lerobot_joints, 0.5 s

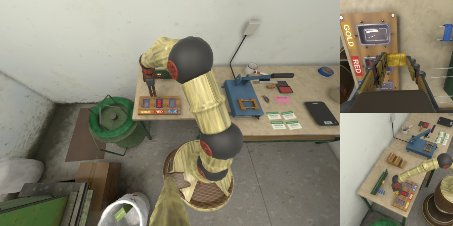R joints -25 19 26 86 0 49 -60, 581 259 895, 1 0 -100, 100 -8 1, 49. Torso joints 138. Base. Camera 39 188 1608, 44 -5 -90, -10 -99 0
{"j1.pos": -25.2, "j2.pos": 18.7, "j3.pos": 25.9, "j4.pos": 85.6, "j5.pos": -0.5, "j6.pos": 48.9, "j7.pos": -59.8, "grip.pos": 37, "t1.pos": 137.9, "forward.pos": 0.0, "left.pos": 0.0, "turn_left.pos": 0.0}

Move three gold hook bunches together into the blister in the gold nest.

{"j1.pos": -33.1, "j2.pos": 17.7, "j3.pos": 27.8, "j4.pos": 88.1, "j5.pos": -0.1, "j6.pos": 45.7, "j7.pos": -52.1, "grip.pos": 35, "t1.pos": 137.9, "forward.pos": -0.1, "left.pos": 0.0, "turn_left.pos": 0.0}
